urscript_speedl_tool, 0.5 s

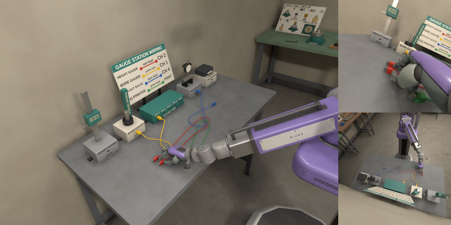R -66 861 780, -50 87 5, -64 -40 66, 16, tips 19 56 114, 21 86 123, 4 88 123, -8 25 74, -19 28 73. Base. Camera 1720, -4 58 81, 100 6 0

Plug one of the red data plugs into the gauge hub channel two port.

speedl(in_tool([-0.001, -0.003, 0.006, 0.00, 0.00, 0.00]), a=5)
rq_move(218)
set_thumb([0.000, 0.000, 0.000])
set_index([0.002, -0.002, 0.000])
set_middle([0.000, -0.012, 0.000])
set_ring([0.000, 0.000, 0.000])
set_little([0.000, 0.000, 0.000])
set_base([0.000, 0.000, 0.000])
